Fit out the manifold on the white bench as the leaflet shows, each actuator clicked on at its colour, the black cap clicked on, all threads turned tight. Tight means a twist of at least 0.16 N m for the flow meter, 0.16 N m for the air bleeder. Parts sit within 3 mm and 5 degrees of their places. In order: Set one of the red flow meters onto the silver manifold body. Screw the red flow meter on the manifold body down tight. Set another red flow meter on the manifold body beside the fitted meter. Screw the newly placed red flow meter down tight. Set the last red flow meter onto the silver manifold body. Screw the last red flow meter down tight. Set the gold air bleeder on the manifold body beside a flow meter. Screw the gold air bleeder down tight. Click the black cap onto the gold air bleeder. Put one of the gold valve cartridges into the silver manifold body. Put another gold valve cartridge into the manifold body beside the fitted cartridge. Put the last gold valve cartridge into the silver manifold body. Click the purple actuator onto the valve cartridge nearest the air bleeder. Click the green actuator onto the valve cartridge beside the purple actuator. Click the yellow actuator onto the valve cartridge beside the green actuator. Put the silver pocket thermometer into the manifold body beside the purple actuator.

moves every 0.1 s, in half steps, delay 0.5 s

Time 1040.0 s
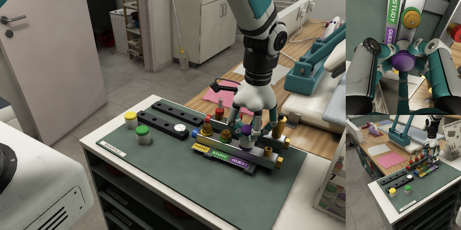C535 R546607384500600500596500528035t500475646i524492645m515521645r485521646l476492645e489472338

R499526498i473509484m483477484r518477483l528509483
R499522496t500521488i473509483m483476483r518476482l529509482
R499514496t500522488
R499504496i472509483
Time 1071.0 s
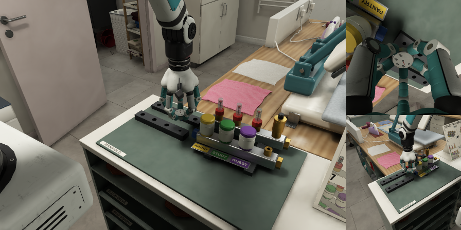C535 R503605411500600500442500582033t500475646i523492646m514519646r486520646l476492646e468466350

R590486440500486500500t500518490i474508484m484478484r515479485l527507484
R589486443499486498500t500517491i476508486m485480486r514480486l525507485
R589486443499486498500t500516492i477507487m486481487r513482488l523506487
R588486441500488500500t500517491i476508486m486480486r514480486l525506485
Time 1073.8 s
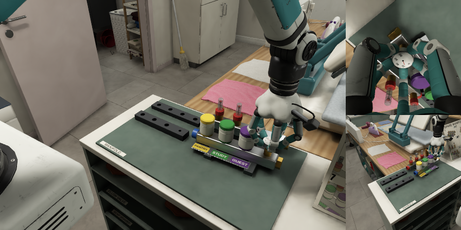C535 R559609376500600500417500556033t500475645i523492646m514519646r486520645l476492646e496477335

R499506498t500504498i494502497m496495497r504495497l507501497
Rt500499500i501500500m500501500r500501500l499500500
hold
Rt500499500m500501500r499500500
Ri500499500r499500500l500499500
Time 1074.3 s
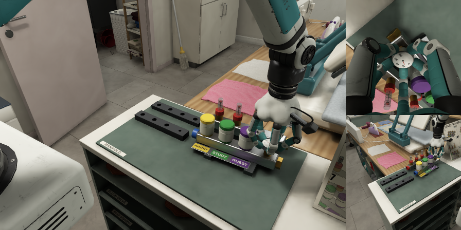C535 R559612376500600500417500556033t500475645i523492646m514519646r486520645l476492646e497479336

Rt500497500i502499500m502502500r498502500l498499500
Rt500497500i503499500l497499500
hold
Ri503499500m502503500r499502500l498499500
Rr499502500l498499500
Rt500499500i502500500
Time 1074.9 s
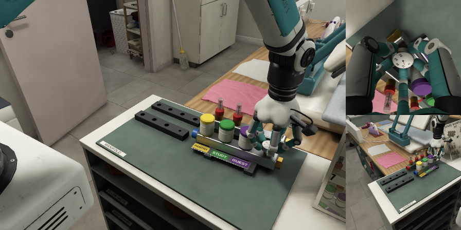C535 R559613376500600500417500556039t500472646i526491646m516522646r484522646l473491646e497479336

hold
Ri501500500
R497496499r499501500
R497488499t500499500
R497478499500498500500t500499500
R497462499501498497500t500500501
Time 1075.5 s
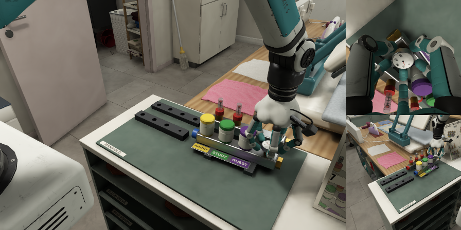C535 R559613376500600500417500556046t500469646i530490646m518525646r482525646l470490646e497479336

R497450497504496492500
R494442494512490479500
R489440493521482466500
R484440490523478459500
R484446488521480460500
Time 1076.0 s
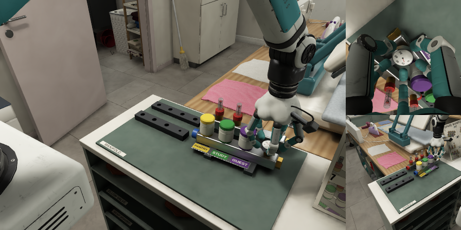C535 R558610376500600500417500556048t500468646i530490646m518525646r481526646l470490646e496478335

R486458490517486466500
R489470493511490476500
R489478493509490481500
R490478488506492479500
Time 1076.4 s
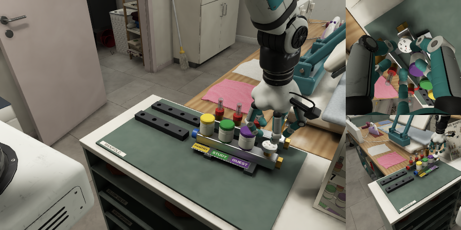C535 R558598375518598512413510548047t500468647i530490646m518525646r481526646l470490646e488466330

R484476488507492477500
R475476487511490474500
R471478482511488469500
R468484477512488465500
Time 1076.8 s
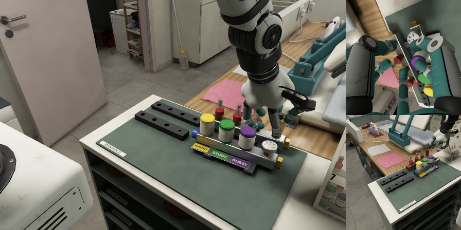C535 R555589374539589526412527540047t500468647i530490646m518525646r481526646l470490646e477454323

R462494472511488461500
R463502474510488464500
R473504479508492472500
R484504488505496484500
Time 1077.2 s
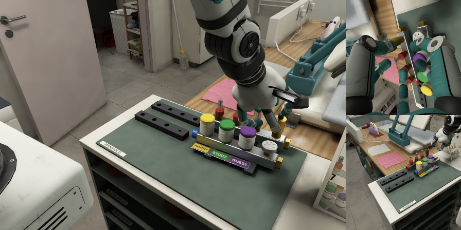C535 R551584371553577535416541536047t500468647i530490646m518525646r481526646l470490646e471450319

Rm500501500
hold
hold
hold
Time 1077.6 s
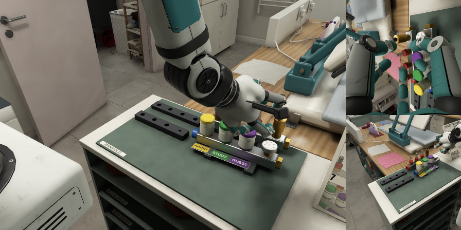C535 R545583367567560544426559533047t500468647i530490646m518525646r481526646l470490646e472451319

hold
hold
hold
hold
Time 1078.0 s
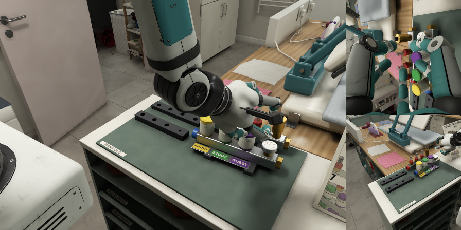C535 R544583366569557545428561533048t500468647i530490646m518526646r481526646l470490646e473451320

hold
hold
hold
hold
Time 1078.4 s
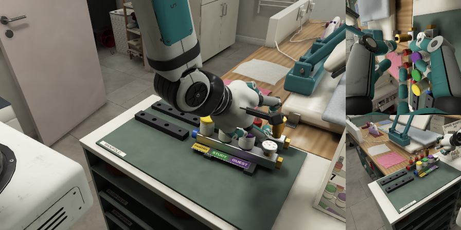C535 R544583366569557545428560533048t500468647i530490646m518526646r481526646l470490646e473451320

hold
hold
hold
hold
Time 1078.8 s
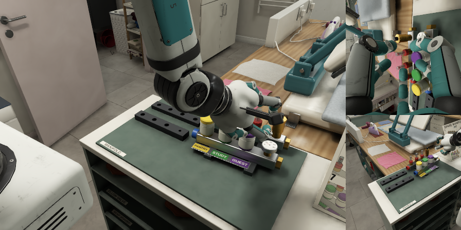C535 R544583366569557545428560533048t500468647i530490646m518526646r481526646l470490646e473451320

done
